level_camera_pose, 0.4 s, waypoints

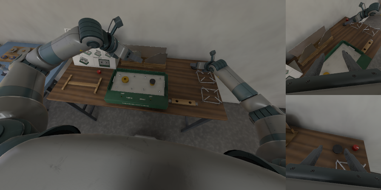R 464 596 642, 3 64 76, 100 1 -4, 85. L -42 371 462, 51 73 46, 67 0 -74, 69. Base. Head 8 60. Camera 690, 0 87 50, 100 0 0
R616649410503564576600501496085 L490593365551573546567500426069 B500500500 E500500

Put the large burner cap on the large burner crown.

R623658420509564576599500488085 L468592369554568549567499426069
